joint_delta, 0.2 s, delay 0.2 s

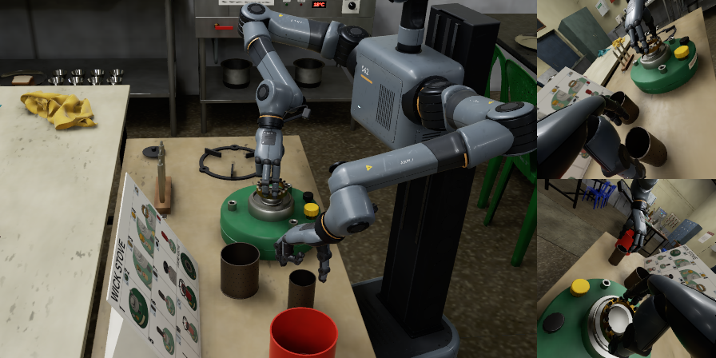R joints 90 57 -92 131 61 -42 47, 445 58 146, -1 0 -100, 50 87 -1, 72, tips 17 4 124, 28 94 127, 6 92 124, -13 42 57. L joints 82 103 -95 108 135 -47 -59, 506 375 128, 2 0 -100, -51 86 -1, 76, tips 17 0 124, 28 -93 125, 6 -93 125, -13 -40 67. Torso joints 576. Camera 1021 1336 976, -35 -79 -51, -92 38 4

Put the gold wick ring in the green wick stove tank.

R501494492488502519501485t500510500i500502499m500493499r500499501 L501501501500500499501499t500499500i500500500m500500500r500500500 T499
